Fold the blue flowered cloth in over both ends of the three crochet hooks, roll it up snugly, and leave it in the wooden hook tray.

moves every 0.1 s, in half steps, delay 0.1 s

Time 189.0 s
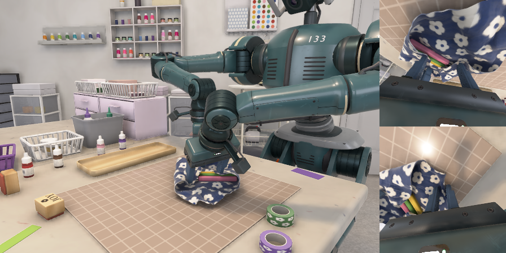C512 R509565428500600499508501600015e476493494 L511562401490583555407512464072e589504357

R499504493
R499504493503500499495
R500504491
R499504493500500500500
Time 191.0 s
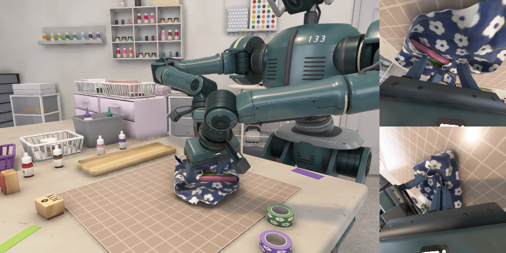C512 R508557405496585448506553585002e476498499 L511562401490583555407512464072e589504357

hold
hold
hold
hold
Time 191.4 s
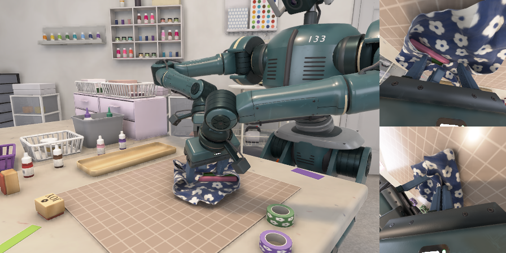C512 R509559404496585447506553584002e476499498 L511562401490583555407512464072e589504357

hold
R501502498507500499500 L501482489
R505504496517500498500e501480464 L505464473
R508506493526500498500 L504452450
R507506495532500499500 L505450432499502502472
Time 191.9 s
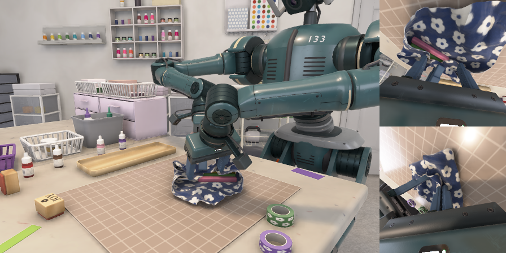C512 R509559403497588452507548587002e476497495 L511558398489583555407512464072e591502356

R507504495538500498500 L506456421495514504500
R507502495539500496500 L508472418490526506500
R505500496538500498500 L508486422487530507500
R503502499538500498500 L507494429486532509500
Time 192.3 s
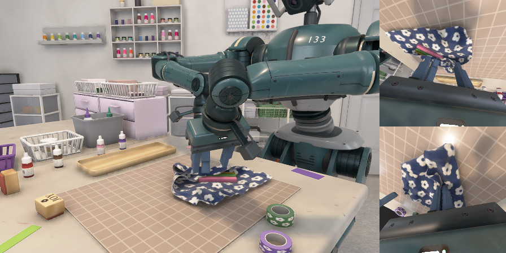C512 R511560402498597477508523597002e479493481 L513549382492585552404508473051e592497355

R500502500539500499500 L508496431485534510500
R498502499539500499500 L508498431485534510500
R501500498538500498500 L506498430486532509500
R501500498538500498500 L506496430486532509500
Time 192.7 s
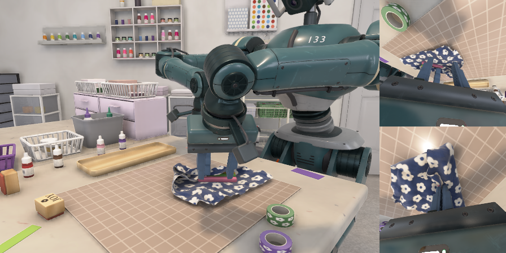C512 R511560402500600507508493599002e485492467 L514548366499589545400499498044e589494356

R500500500538500498500 L506496435486532509500
R500498500533500497500 L505498441488528509500
R500500500519500499500 L503498465493516505500
R500500500507500499500
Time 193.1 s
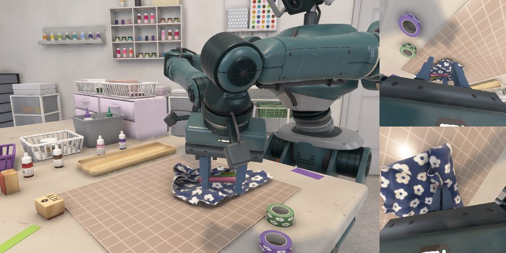C512 R511560402503594534507466594002e493493454 L515547351502593536403494521044e584492359

hold
hold
R498502499483500502500
R498502499469500503510 L502500501
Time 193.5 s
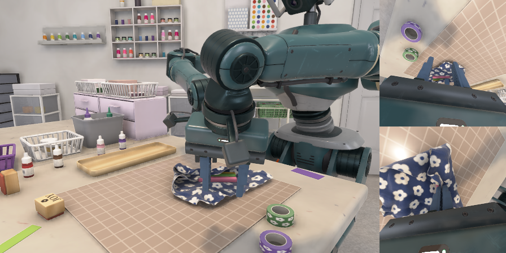C512 R511560402503593537507463592002e494493453 L516547350502594535403494524044e584492360

R499502497467500503507 L517500511493498501500
R501504494472500501500 L534500521487494500500
R501502489474500497503 L547500527484490500500
R499500488474500493500 L556500539482490499500
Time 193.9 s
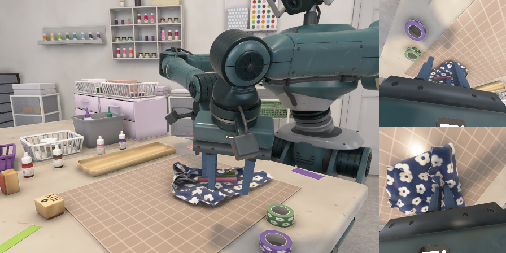C512 R511561401501599515508485599009e487492462 L519547352502595530403495522044e591490354

R498500487477502488500 L566500547478488499500
R498500487482502479500 L571500554476488498500
R495498488485502469500 L573502562476488498492e560468482
R495498493488502464500 L568506573480490498500e540476490
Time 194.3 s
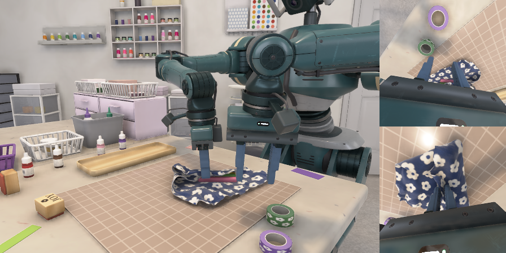C512 R511560398511599498508501600012e483494470 L533547362500599513401498514044e608486347

R495498497488502464500 L557510583485492499500e515488497
R496498500489502465500 L542514591491494500500
R496496500489504465500 L529516598496498498500
R496496500493504467500 L522518598
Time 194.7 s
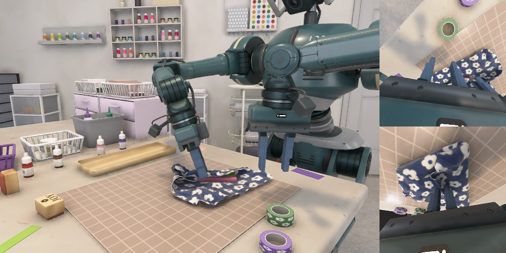C512 R509560397537592489511508599012e481501477 L546549380499600501400499507036e613483345

R497500501496500473500 L518520594
R500500500498500483500 L515516578
L512512559
L507506533
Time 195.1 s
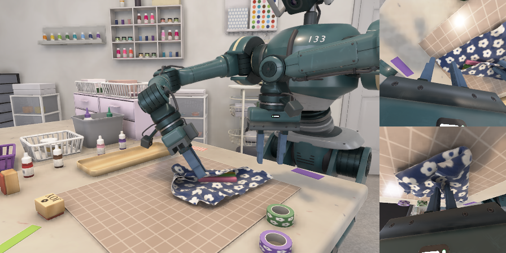C512 R509559397554583485514509599012e481506480 L550553399500600500400500507036e604485348

hold
hold
hold
L502524496
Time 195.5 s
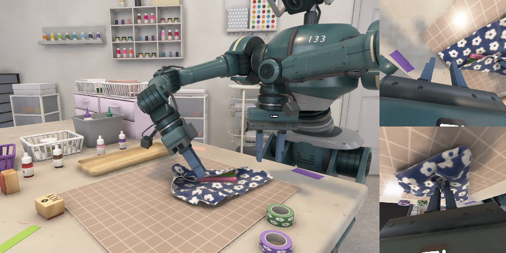C512 R509559397554582485514509599012e481506480 L551554404500600501400500507036e602485349

L504544493
L504544493
L503534495e499514502
L501530498e497506501
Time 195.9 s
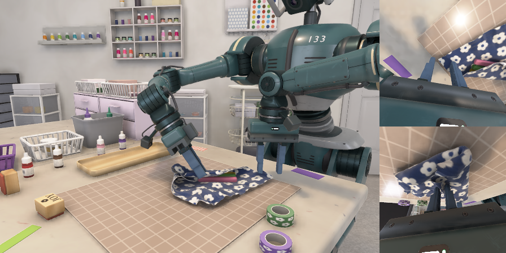C512 R509559397554582485514509599012e481506480 L552562402500600501400500507036e602489349

L500526500500500500493e497508501
L496516500e497510501
L493504501500500500486
L493502501
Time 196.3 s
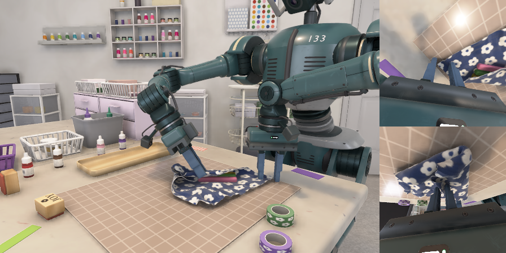C512 R509559397554582485514509599012e481506480 L551566402500600501400500507025e601491349

L493502501500500500493
L493502501
L493502501500500500494
L493502501
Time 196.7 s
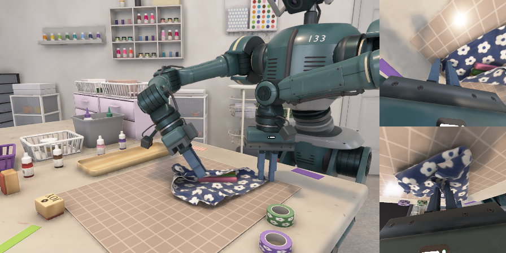C512 R509559397554582485514509599012e481506480 L549566402500600501400499507011e600491350

L493502501500500500495
L492502502
L493502501
L496502500
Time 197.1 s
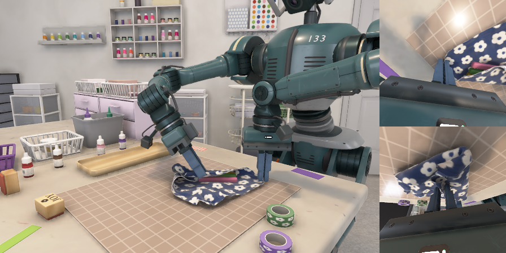C512 R509559397554582485514509599012e481506480 L548566403499600500400499507002e599491350

hold
hold
L490478501501500510500
L478454502502500522500
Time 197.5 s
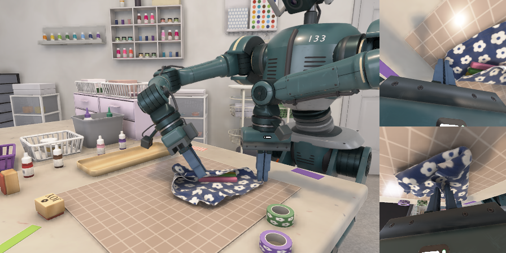C512 R509559397554582485514509599012e481506480 L547565403499600501400499507002e599491350

L471448503503500529500
L464456503502500530500
L457468504503500533500
L450478505502500535500
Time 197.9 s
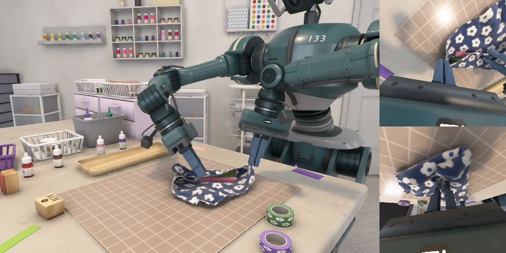C512 R509559397554582485514509599012e481506480 L540555403477597502403477507002e603488348

L446492503503500533500
L446504503503500533500e502522501
L451512503503498531500e502526501
L457520504503500529500
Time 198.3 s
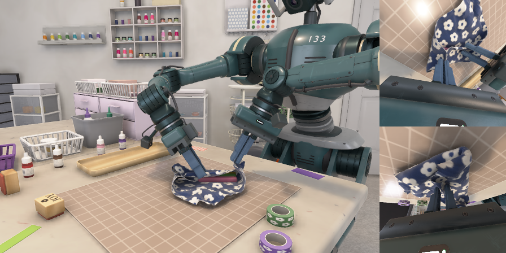C512 R509559397554582485514509599012e481506480 L528554404453588504412453506002e604491348

L462524502501500523500
L472524501500500516500
L486516501500500509500
L496506500500500504500
